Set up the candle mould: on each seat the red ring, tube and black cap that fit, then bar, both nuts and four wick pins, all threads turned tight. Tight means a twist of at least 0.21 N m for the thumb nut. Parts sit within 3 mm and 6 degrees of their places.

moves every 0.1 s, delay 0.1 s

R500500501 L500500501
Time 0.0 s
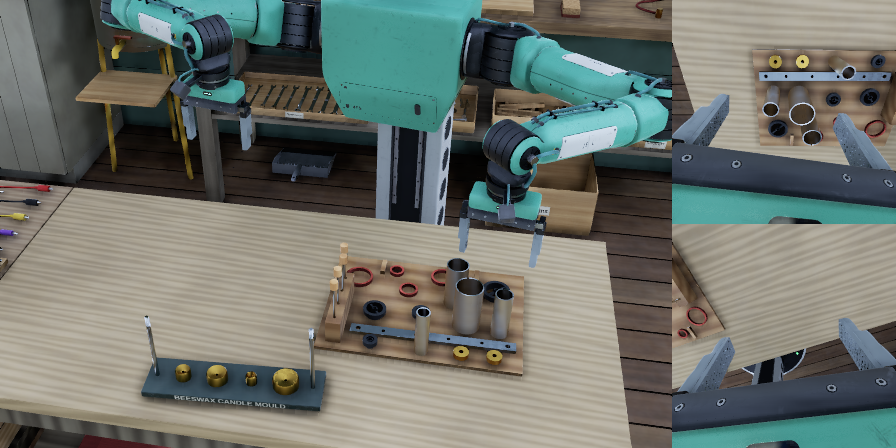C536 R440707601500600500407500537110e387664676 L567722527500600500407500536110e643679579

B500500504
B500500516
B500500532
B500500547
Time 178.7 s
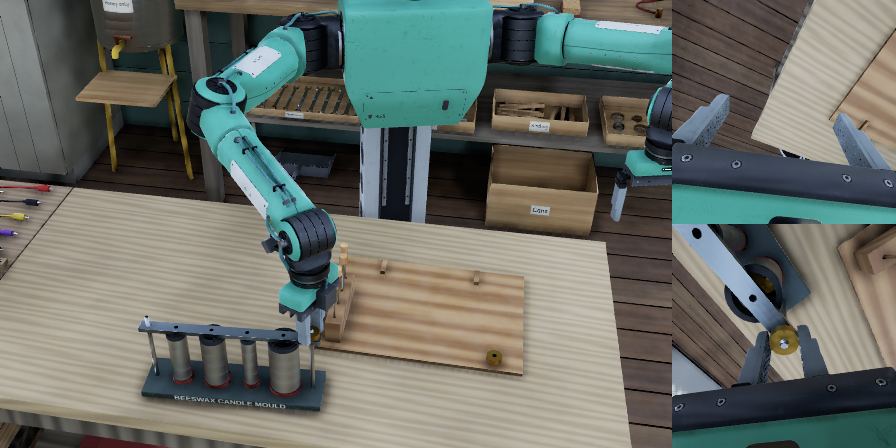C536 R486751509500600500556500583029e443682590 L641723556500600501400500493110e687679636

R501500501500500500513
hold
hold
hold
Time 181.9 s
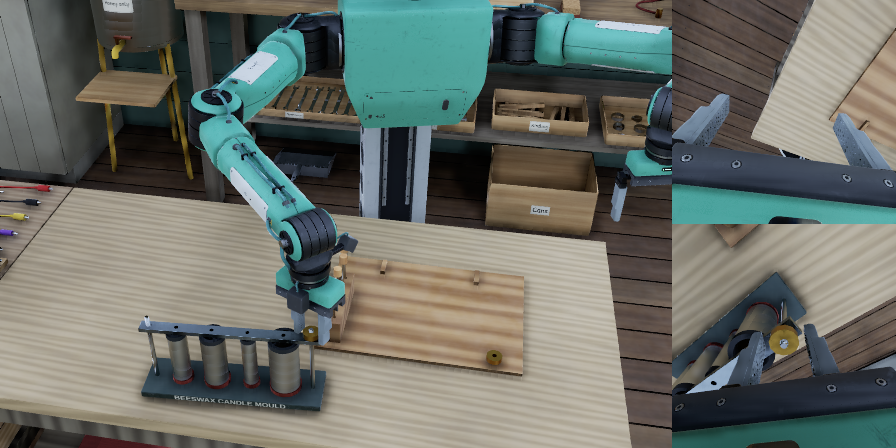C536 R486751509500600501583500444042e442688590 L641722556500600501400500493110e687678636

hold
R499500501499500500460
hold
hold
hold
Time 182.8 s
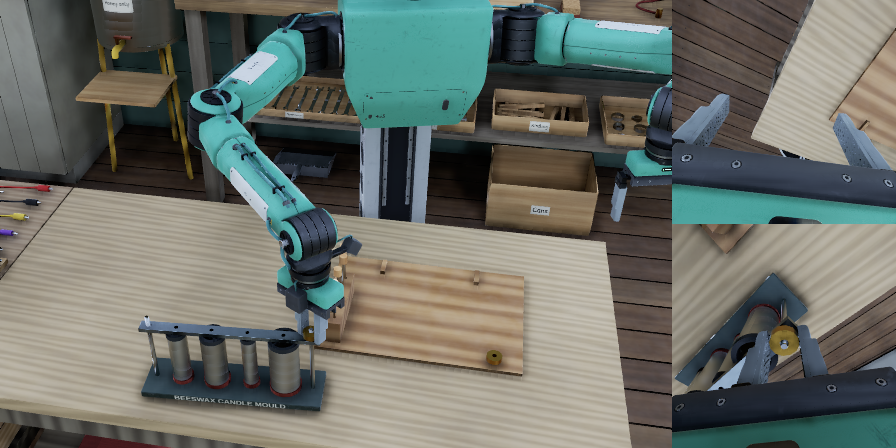C536 R486751509500600500569500428029e441687590 L641723556500600501400500493110e687679636

R499500501500553499500
R499500501500553499500e500498501
R499500502500554500500
R499500502500554500500
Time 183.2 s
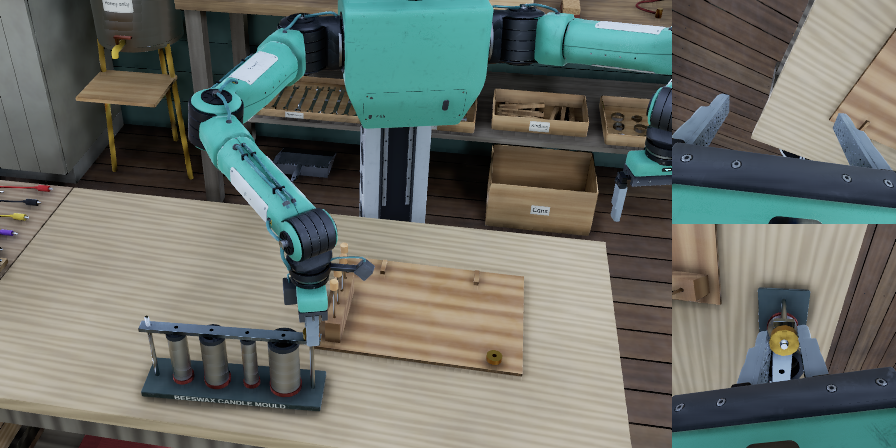C536 R486751509500600500500500400029e442687590 L641723556500600501400500493110e687679636

R499500502500554500500e501498500
R499500502500554500500
R499500502500554500500
R500500503500554500500e501498500
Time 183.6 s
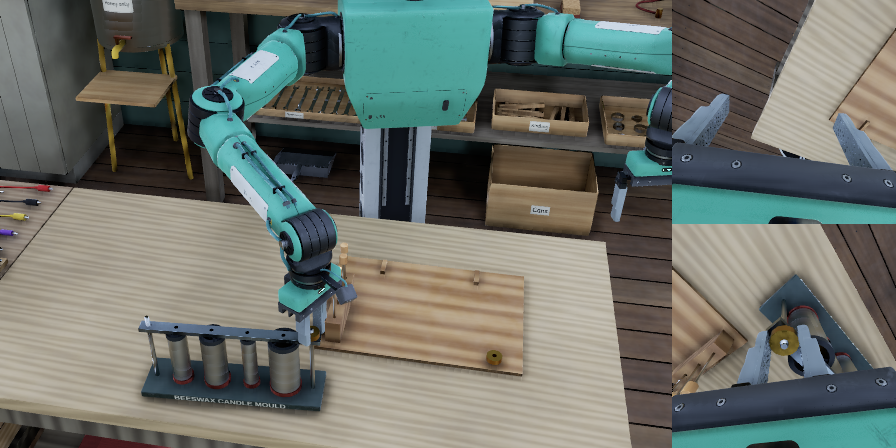C536 R486751509500600500430500429029e442686590 L641723555500600501400500493110e687679636

R500500503500554499500
R500500503500553499500e501498499
R500500503500553499500
R500500503501554499500e502496500
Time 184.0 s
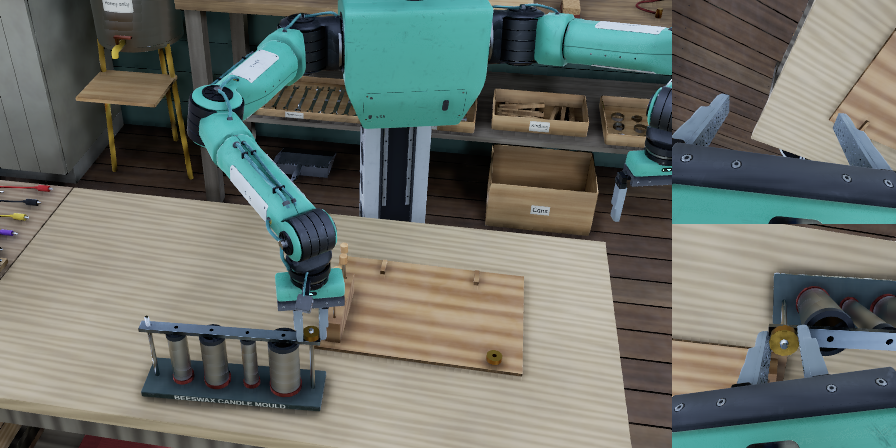C536 R486751509500600500400500498029e442686590 L641723555500600501400500493110e687679636

R500500503501554499500
R501500503500554499500
R501500503500553499500
R501500503500553499500e502499498
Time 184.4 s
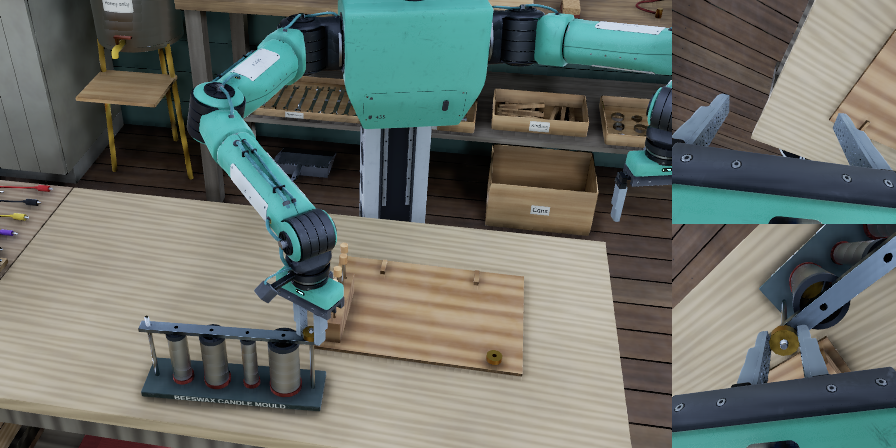C536 R486751509500600500428500569029e442684590 L641723555500600501400500493110e687679636

R501500503500554499500
R501500502500554499500e502495500
R501500502500554499500
R501500502500553499500
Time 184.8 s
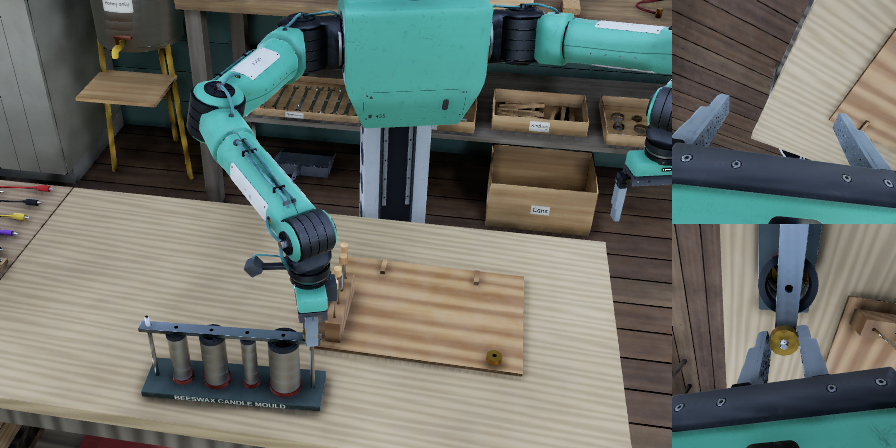C536 R486751509500600500497500600029e442683590 L641723555500600501400500493110e687678636

R501500502500542499500
R501500502500522500500
hold
hold
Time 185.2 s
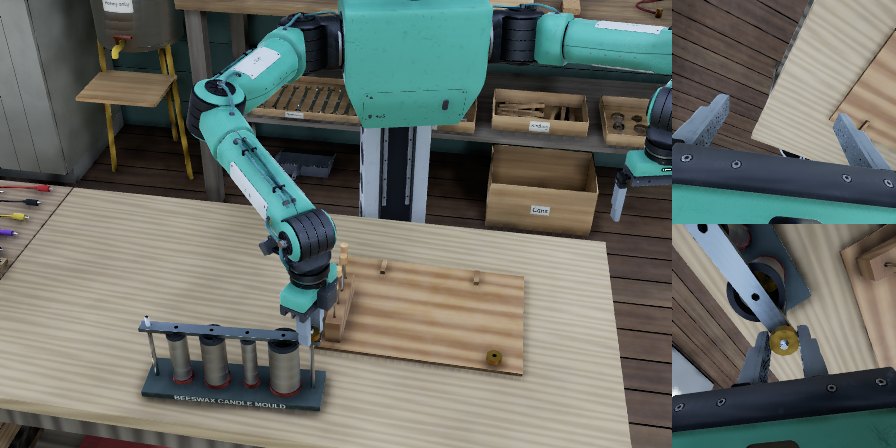C536 R486751509500600500552500586029e442683590 L641722556500600501400500493110e687678636

hold
R501500501500499500516
hold
hold
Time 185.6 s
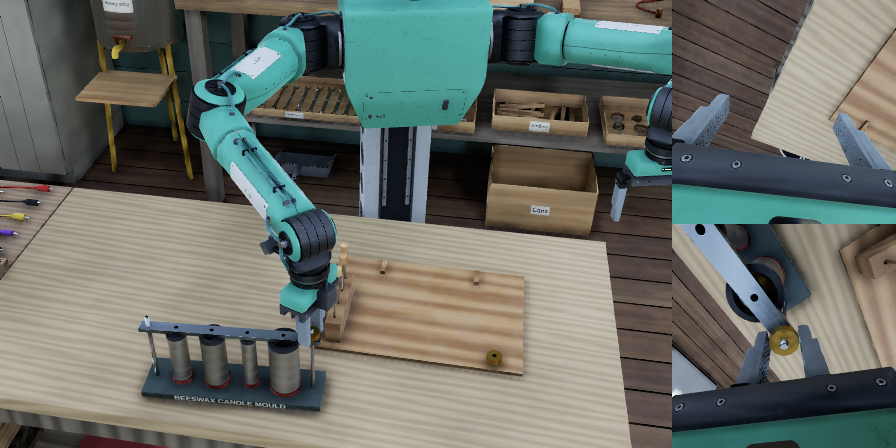C536 R486751509500600500552500585041e442683590 L641722556500600501400500493110e687678636

hold
R500498501
R500495501
R500490501
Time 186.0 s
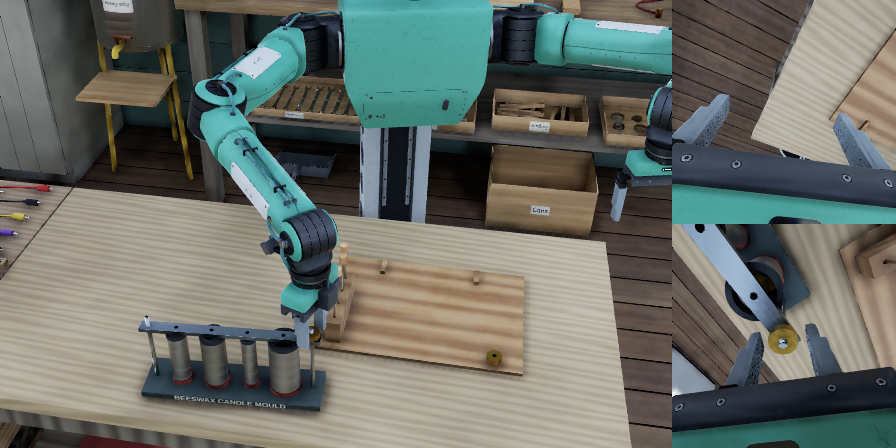C536 R486751509500600500552500586045e443683590 L641722556500600501400500493110e687678636

R499485502
R509484504500497500500e504490500
R526487507500492500500e512489497
R543495509500487500500
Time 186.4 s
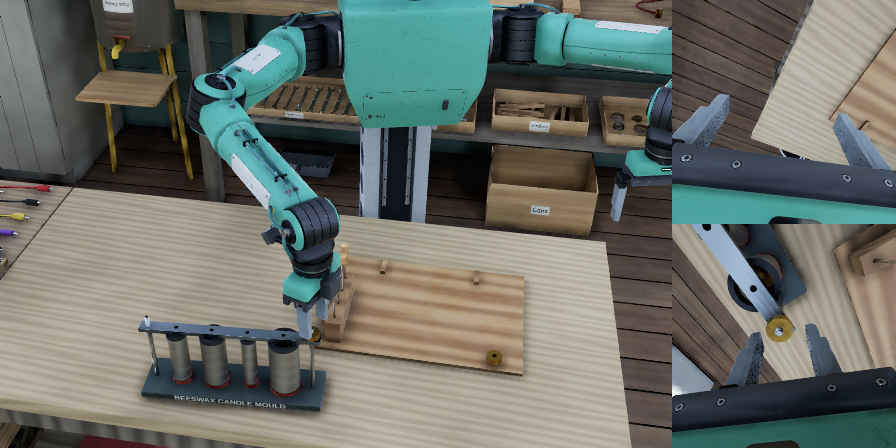C536 R489745510500600500549500587045e443680590 L641722556500600501400500493110e687679636

R550504511500485500500
R553512512500484500500
R552515512500484500500e529507491
R552516512500484500500e531507492
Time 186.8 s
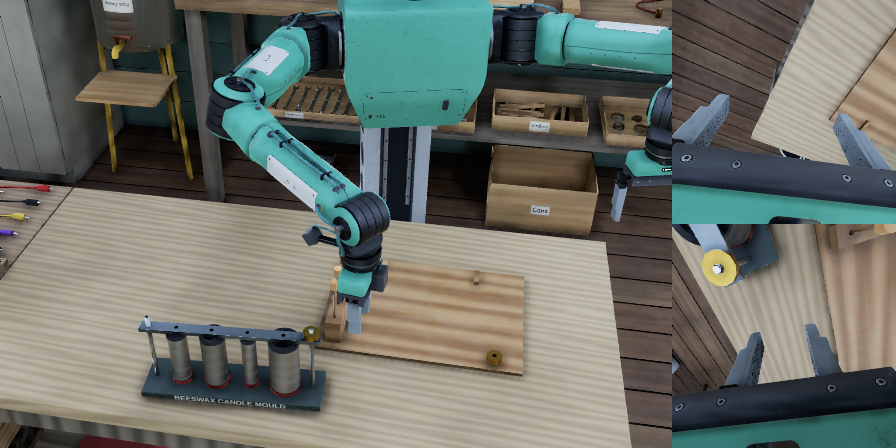C536 R510747514500600500529500596045e452680587 L641723556500600501400500493110e687679636

R551517512500484499500e532509492
R551518511500484499500e534511493
R551519511499484500500
R551520511499484500500
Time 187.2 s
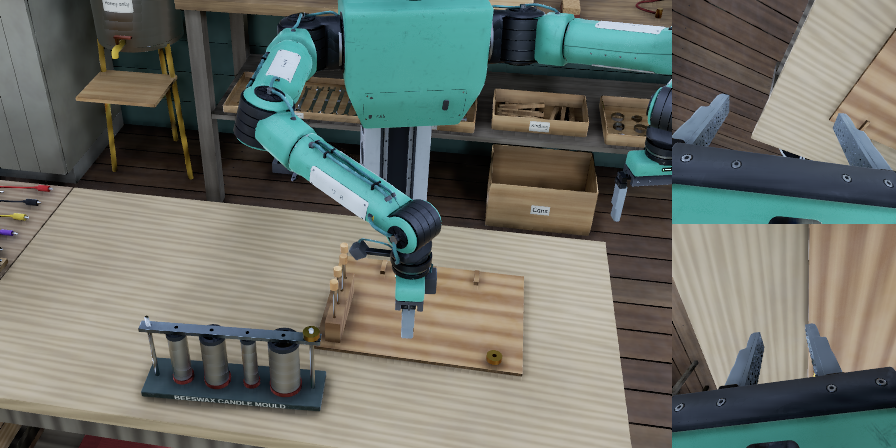C536 R531755518500600501506499600045e465683584 L641722555500600501400500493110e687679636

R551521512500485500500
R549522511500485500500
R549522511500485499500e543514501
R546522510500486499500
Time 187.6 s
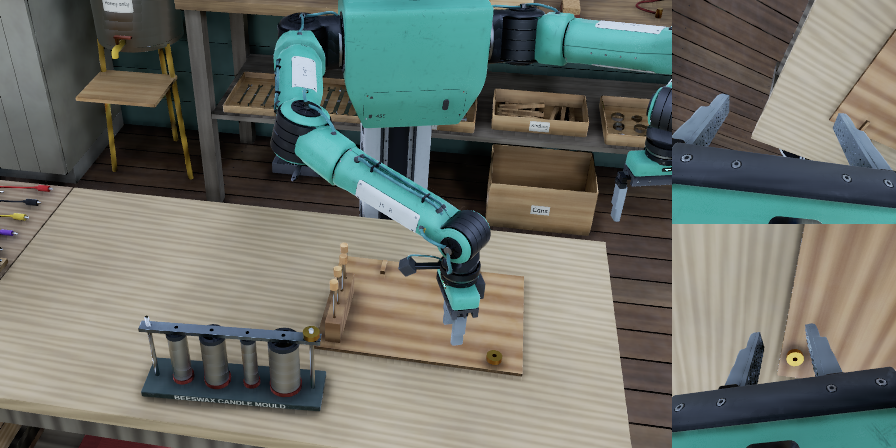C536 R552764523500600501484499599045e481690583 L641723556500600501400500493110e687678636

R542520510499487500500
R534519508499489500500
R525516506499492500500
R515514504500495499500
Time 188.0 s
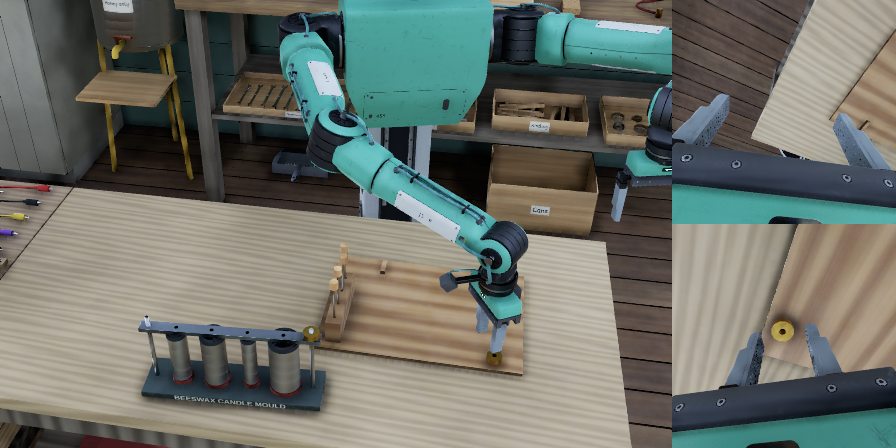C536 R569772526500600500467500594045e498696584 L641723556500600501400500493110e687678636

R506510502
R501506501
hold
hold
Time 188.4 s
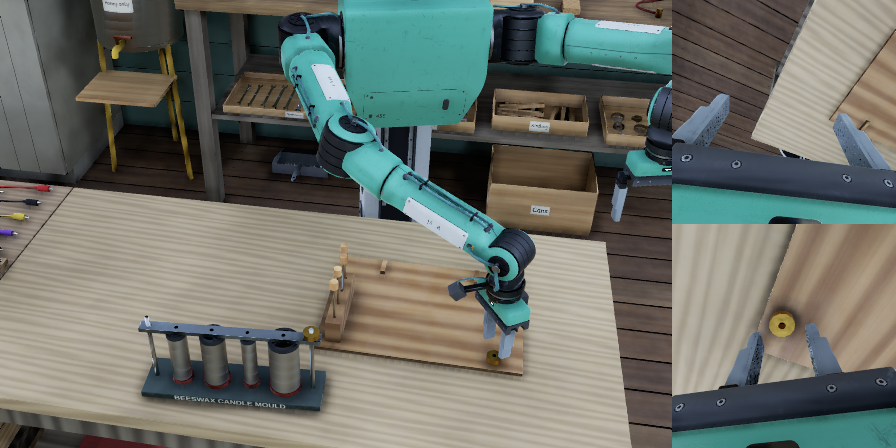C536 R572776527501600501464500593045e503700586 L641723556500600501400500493110e687678636

hold
R498500501499502500500
R498501500500503500500
R498501500500505500500
R499502501500507500500
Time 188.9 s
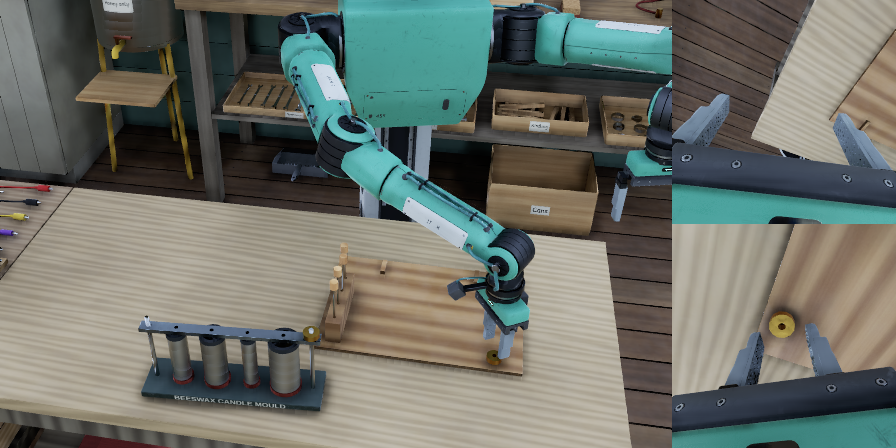C536 R572776527500600500466500594045e502700586 L641723556500600501400500493110e687678636

R499503500500509500500
R499504500500511500500
R499505500500511500500
R499506501500509500500
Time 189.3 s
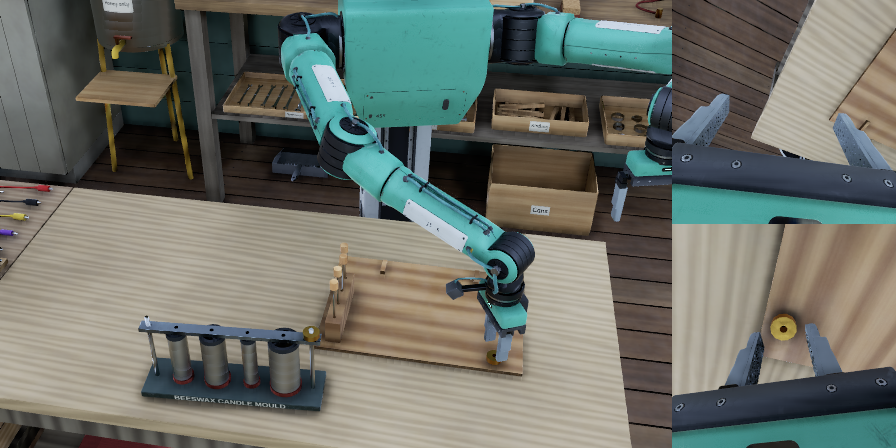C536 R572778526500600500478500598045e503701586 L641723556500600501400500493110e687678636

R499510501500506500500
R499513500499504500500e504506502
R499512500e506504501
R499508501
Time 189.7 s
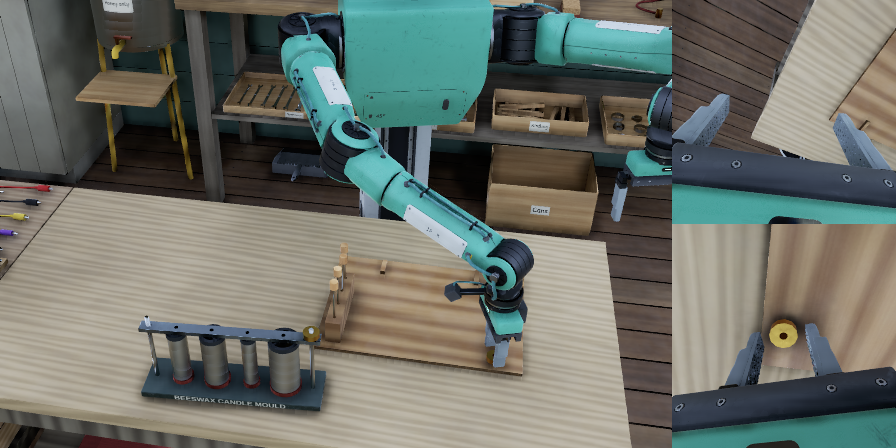C536 R571782526500600500488500599045e504703586 L641723556500600501400500493110e687678636

R499504501
R499502501500500500500
hold
hold
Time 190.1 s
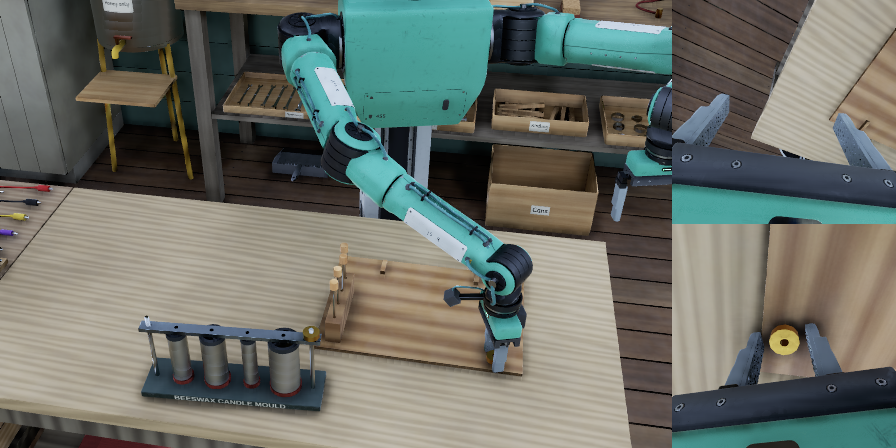C536 R571784526500600500488500599045e505704587 L641723556500600501400500493110e687678636

R499499501500500500460
R499499501500500500460
R499499501500500500463
hold
